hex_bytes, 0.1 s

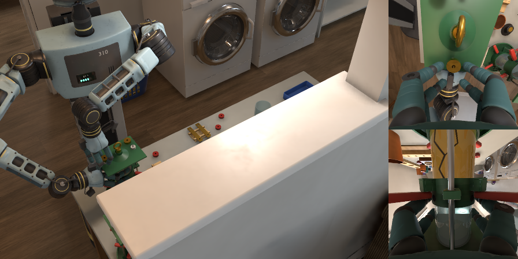R -280 1188 989, 81 21 54, -56 0 83, 68, tips 19 -42 131, 19 43 131, -19 38 131, -19 -38 131. L -334 1101 948, 0 100 0, 66 0 -75, 33, tips 19 25 131, 19 -24 131, -19 -20 130, -19 20 130. Base. Camera 1343, -1 71 70, 100 2 0

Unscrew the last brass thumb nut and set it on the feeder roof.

80080080080080080085D80080080080D7FD8098008008008008008008077CC8018017FEAC4B618008008008008008008007F680D800800800800800800
